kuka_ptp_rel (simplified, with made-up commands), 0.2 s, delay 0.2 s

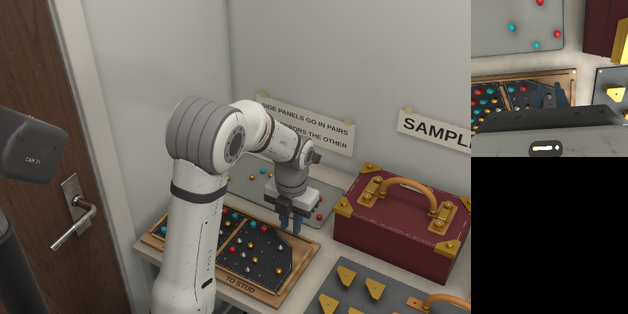R joints 0 14 122 0 44 2, 479 -2 856, 0 0 -100, -4 -100 0, 20. Torso joints 373. Camera -344 -394 1849, 64 41 -65, 50 -86 -5

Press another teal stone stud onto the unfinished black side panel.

PTP_REL {A1 -0.63, A2 3.89, A3 -4.74, A4 0.00, A5 0.84, A6 0.63}
